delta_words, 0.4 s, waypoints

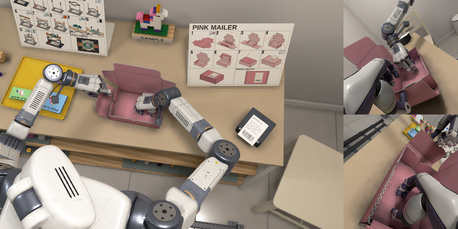R -111 1314 504, 1 100 0, -97 1 23, 30, tips 17 21 123, 23 65 124, 6 67 124, -10 43 56, -22 42 51. L -285 1223 544, 37 93 -4, -92 37 10, 23, tips 17 -21 106, 17 -74 107, 7 -44 74, -10 -40 66, -22 -39 60. Base. Camera 1330, 0 94 35, 100 0 0

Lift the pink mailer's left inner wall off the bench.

R down 23 near 3 tipleft 1 close 15t499510499i501503501m500500500r500500500l500500500 L left 70 down 10 away 17 tipaway 1 cw 1 tipleft 8 close 1t500501501m500500501r500500500l500500500 B500500500
